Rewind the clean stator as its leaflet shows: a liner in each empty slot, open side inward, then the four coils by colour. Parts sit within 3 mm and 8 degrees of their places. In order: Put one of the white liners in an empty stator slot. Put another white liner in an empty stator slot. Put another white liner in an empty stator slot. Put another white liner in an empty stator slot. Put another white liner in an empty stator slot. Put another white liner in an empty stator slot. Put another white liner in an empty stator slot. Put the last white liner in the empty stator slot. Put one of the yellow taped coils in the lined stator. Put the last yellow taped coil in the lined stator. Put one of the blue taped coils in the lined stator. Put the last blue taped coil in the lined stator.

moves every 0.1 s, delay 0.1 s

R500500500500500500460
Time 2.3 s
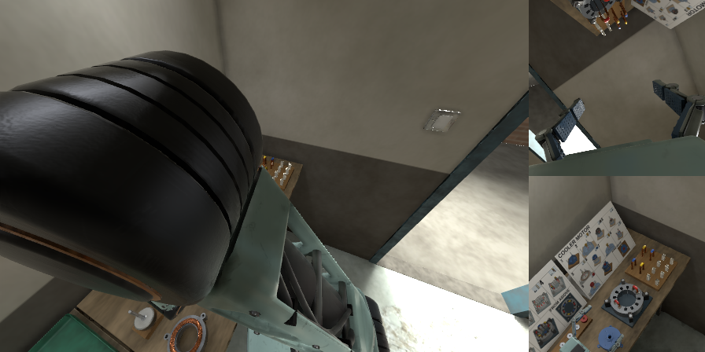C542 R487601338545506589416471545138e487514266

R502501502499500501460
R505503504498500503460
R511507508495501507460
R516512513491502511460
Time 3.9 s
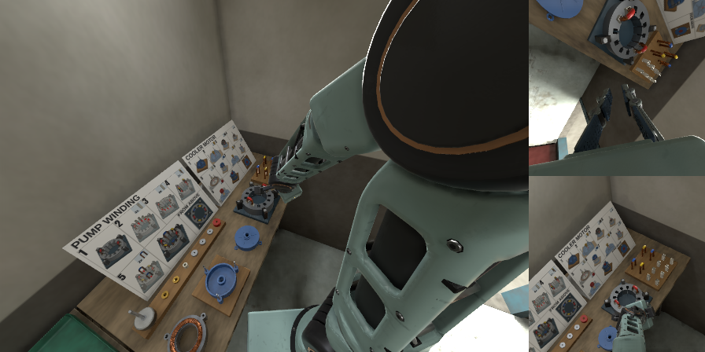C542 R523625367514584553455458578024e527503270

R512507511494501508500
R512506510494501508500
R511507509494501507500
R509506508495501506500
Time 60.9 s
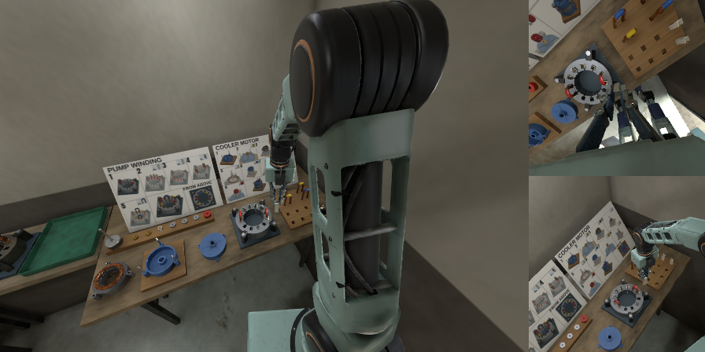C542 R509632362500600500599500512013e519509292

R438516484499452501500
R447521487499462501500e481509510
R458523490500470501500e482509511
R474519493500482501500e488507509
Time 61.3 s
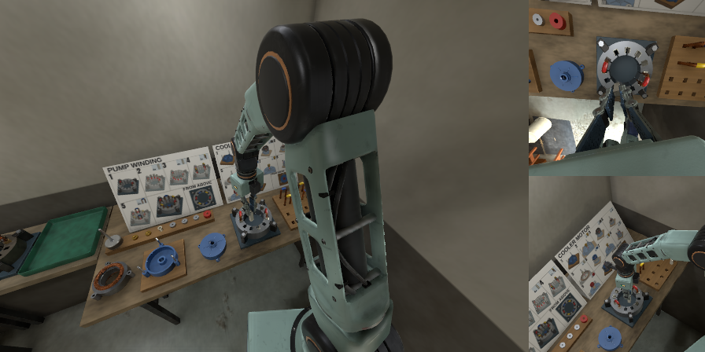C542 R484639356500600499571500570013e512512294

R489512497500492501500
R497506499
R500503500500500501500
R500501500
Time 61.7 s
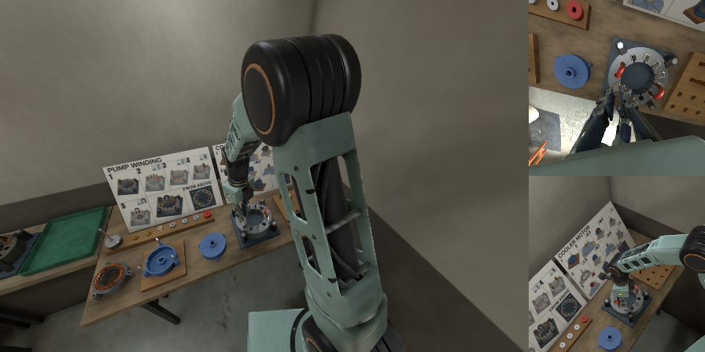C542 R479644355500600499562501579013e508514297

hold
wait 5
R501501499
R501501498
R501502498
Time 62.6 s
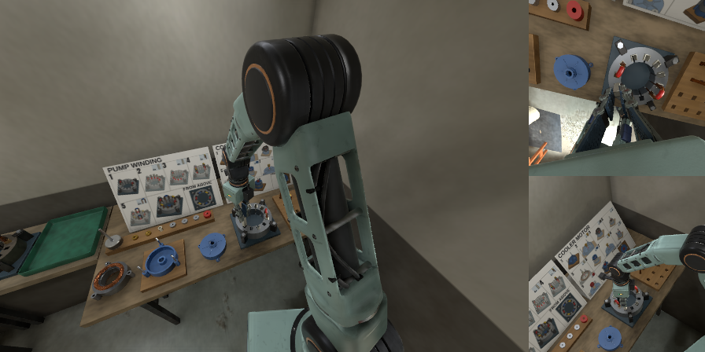C542 R479645354499600499562501578013e509514297

R500504499
R500506500
R500506501
R500505500
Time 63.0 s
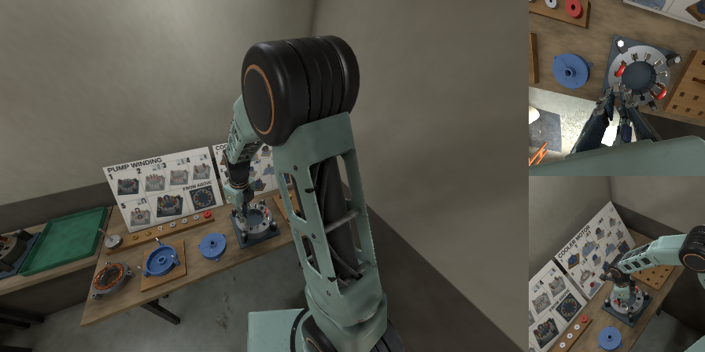C542 R479646354499600499562501578013e508515298

R500505500
R500506500
R500506500
R500505500
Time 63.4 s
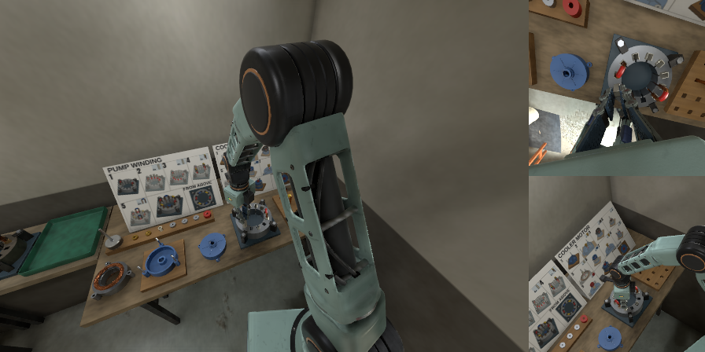C542 R479648354499600499562501578013e508516299

R500505500
R500505500
R500506500
R500506500
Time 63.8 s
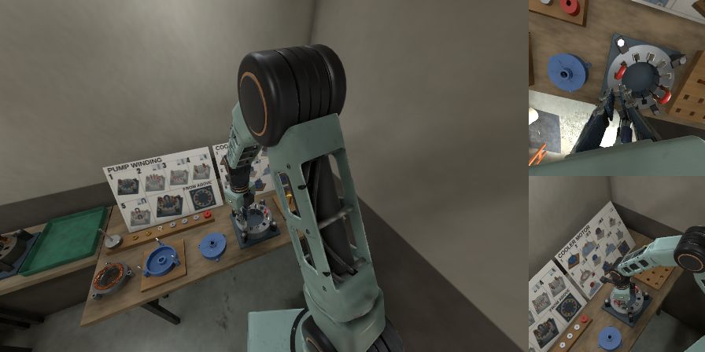C542 R479651354499600499562501578013e507517301

R500506500
R500505500
R500505500
R500505500
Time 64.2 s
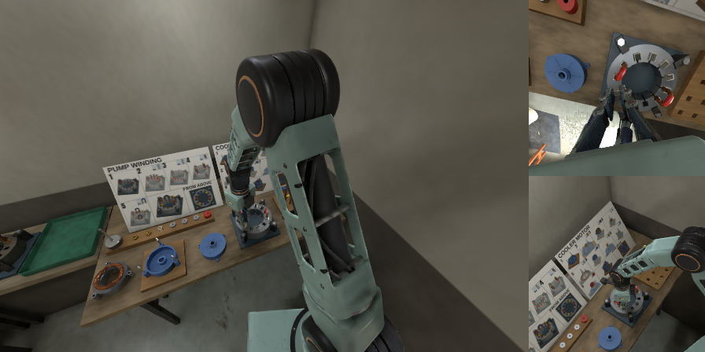C542 R479653354499600499562501578013e506518302

R500505500
R500505500
R500506500
R500505500
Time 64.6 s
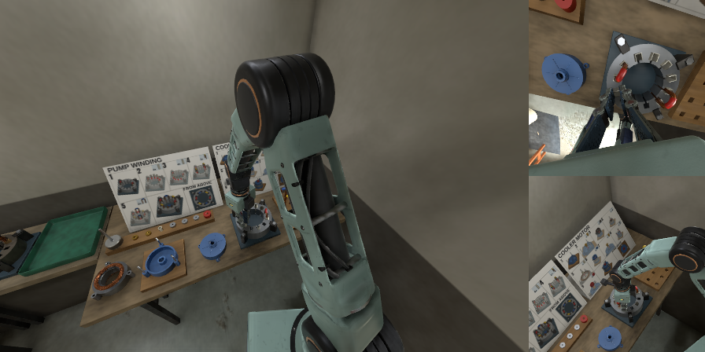C542 R479656354499600499562501578013e505519303

R500503500
hold
R500501500
hold
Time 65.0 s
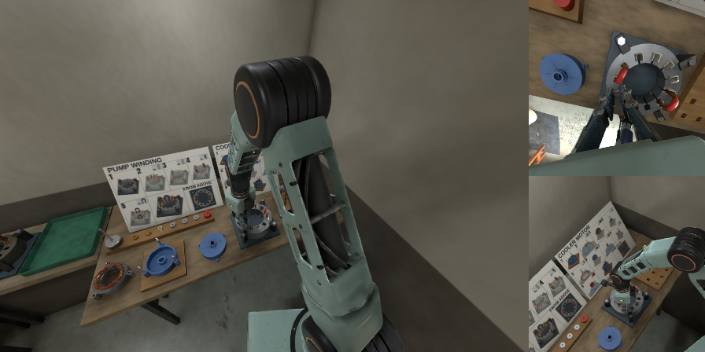C542 R479657354499600499562501578013e505519304

hold
hold
R500500500500500500514
R500500500500500500510
hold
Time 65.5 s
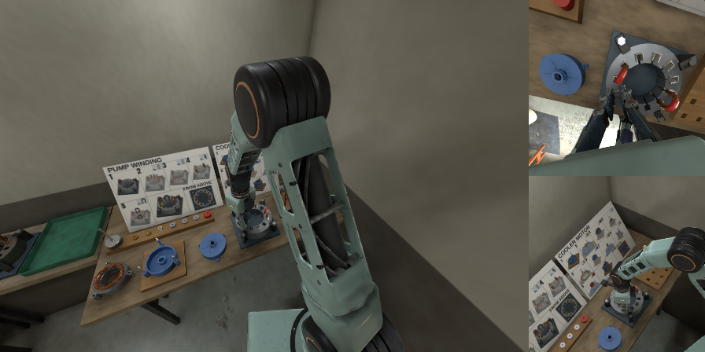C542 R479657354499600499562501578016e505519304

hold
R500496500
R500488500
R504479502500502500500
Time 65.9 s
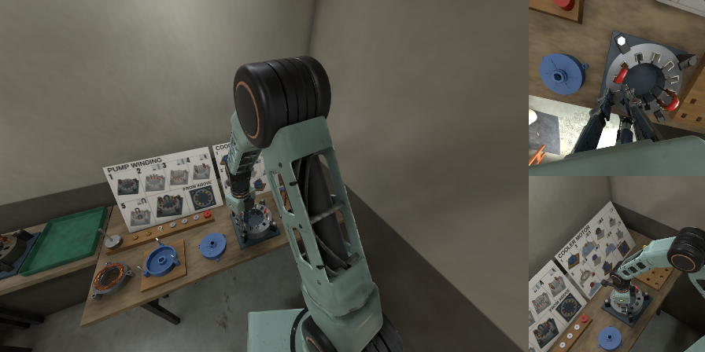C542 R479657354499600499562501578024e505519304

R510471505500505500500
R522474509500512500500
R536484515500520500500
R549494521500529500500
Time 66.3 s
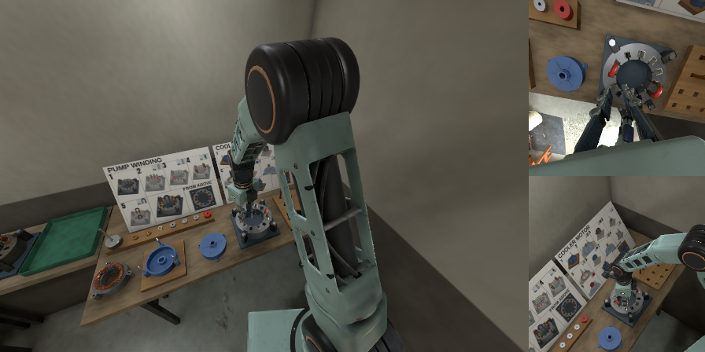C542 R484646356499600500569501573024e510514299

R556499525500538500500
R562500527499546499500
R563500528499551499500
R563501527500554499500
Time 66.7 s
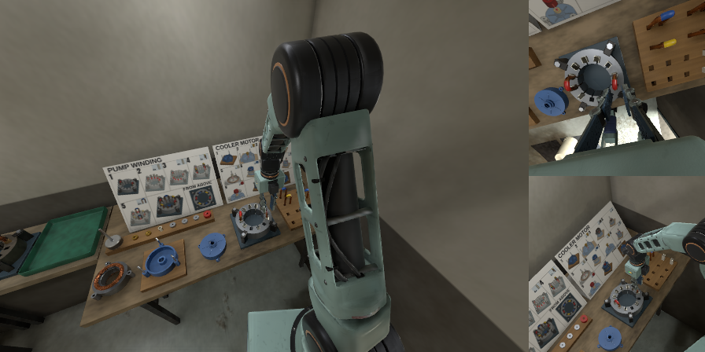C542 R508644366499600500597501525024e516515302

R564501527500556499500e503512520
R564501528500554499500
R562503528500549499500
R561509526500543499500
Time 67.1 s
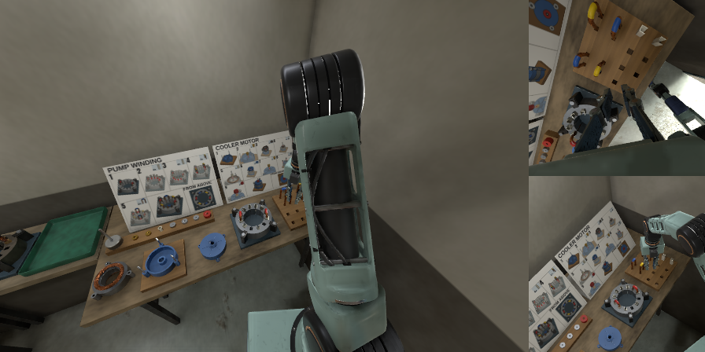C542 R535645378499600500585501447024e518520311

R556517524500536499500
R545520519501526499500
R531517513501517499500
R516510507501509499500
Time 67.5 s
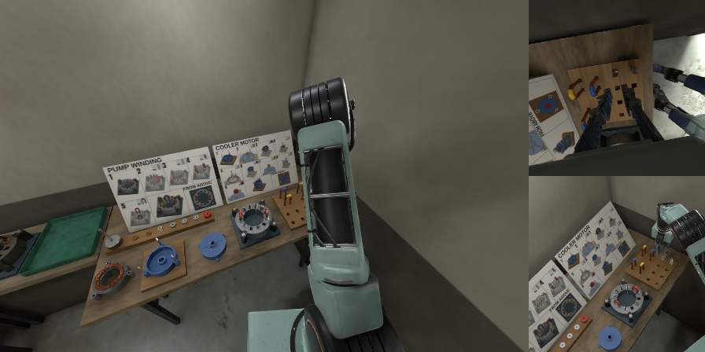C542 R559651388499600499545500411024e525531324

R506504503
hold
hold
hold
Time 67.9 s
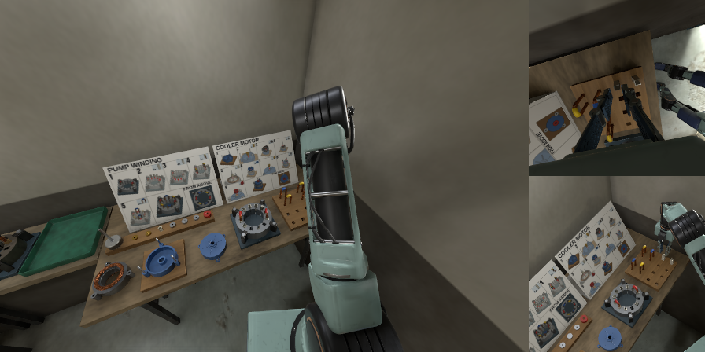C542 R564653390500600500537500407024e527534327

R499500500500500500500
hold
hold
R500503500
R499507500
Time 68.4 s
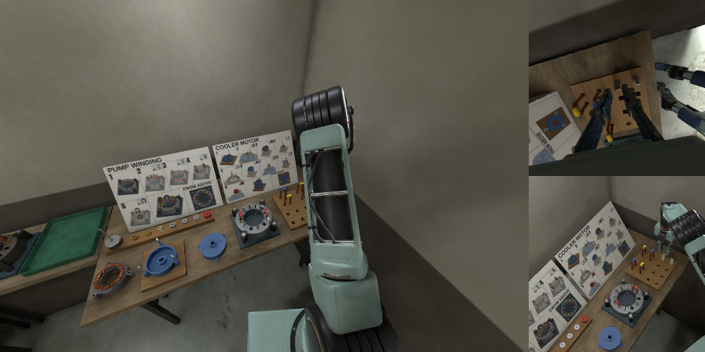C542 R564653390500600500538500407024e526534327

R499512500
R499515500500500499500
R499513500
R499508500
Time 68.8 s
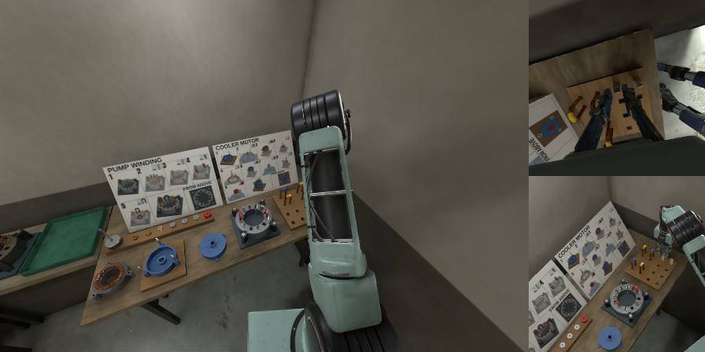C542 R563659390501600500538500407024e526536329

hold
R501501500
R500500500501500500483
hold
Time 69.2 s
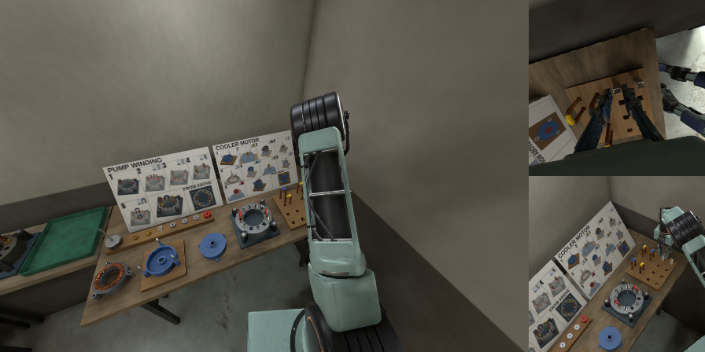C542 R563660390501600500538500407024e526537330

hold
hold
hold
hold
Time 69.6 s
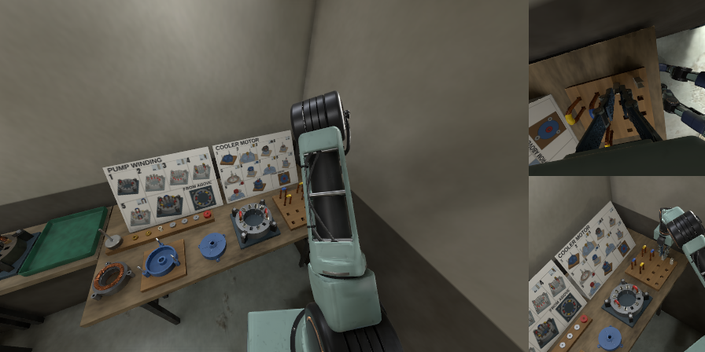C542 R563660390501600501538500407014e526537329

hold
hold
R500493500
R500483500
R498467498500497500500
